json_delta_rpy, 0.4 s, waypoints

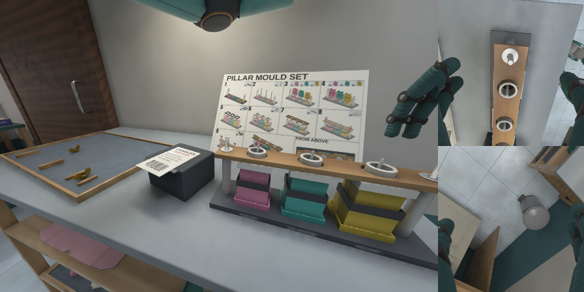R 331 -336 316, 0 0 -100, 42 91 0, 126, tips 0 -75 146, 12 74 147, -12 74 147. L 481 -43 161, -1 0 -100, -92 -38 1, 112, tips 0 66 146, 12 -64 147, -12 -64 147. Base. Head 40 22. Camera 179 60 221, 71 60 -37, 64 -76 0

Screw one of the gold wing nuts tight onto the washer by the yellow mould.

{"right": {"position": {"x": -0.1, "y": 0.3, "z": 0.1}}, "left": {"position": {"x": -44.0, "y": 89.7, "z": 17.0}, "rotation": {"roll": 0.3, "pitch": 0.1, "yaw": 16.2}, "grip": 0.69, "thumb": {"thumb_x": 0.0, "thumb_y": -10.9, "thumb_z": 0.1}, "index": {"index_x": 0.0, "index_y": 16.6, "index_z": 0.0}, "middle": {"middle_x": 0.0, "middle_y": 16.6, "middle_z": 0.0}}, "base": {"forward": 0.0, "left": 0.1, "turn_left": 0.0}}
